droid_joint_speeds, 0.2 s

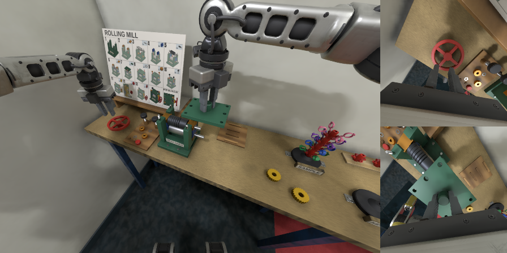R joints 107 22 -93 89 -74 94 30, 451 -60 1062, -1 0 -100, 60 -80 0, 25. L joints 100 38 -117 52 -71 79 10, 576 356 941, 0 0 -100, 0 -100 0, 24. Torso joints 414. Base. Camera 123 -1 1291, 72 -1 -70, -1 -100 0

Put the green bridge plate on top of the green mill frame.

[-0.13, -0.86, -0.01, -1.04, -0.10, -0.01, -0.16, 0.88, 0.00, 0.00, 0.00, 0.01, 0.00, 0.00, 0.01, 0.78, 0.000, 0.000, 0.000, 0.00]
